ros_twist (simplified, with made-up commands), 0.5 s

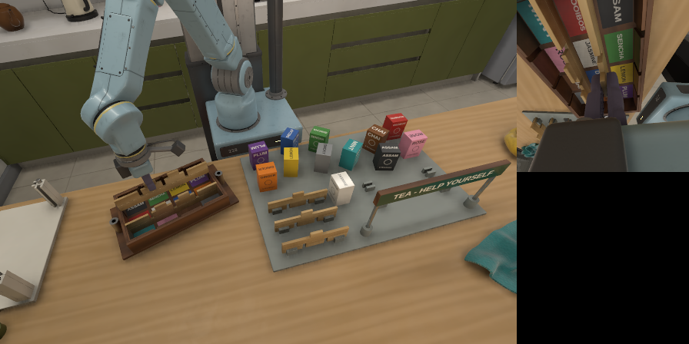R 426 -272 88, 0 0 -100, -96 -29 0, 5. Base. Camera 899 -95 555, -68 13 -72, 24 97 -6

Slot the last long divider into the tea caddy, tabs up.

twist: {linear: {x: 0.001, y: 0.000, z: -0.024}, angular: {x: 0.00, y: 0.00, z: 0.00}}
gripper: {position: 0.002}
cmd_vel: {linear: {x: 0.000, y: 0.000}, angular: {z: 0.000}}
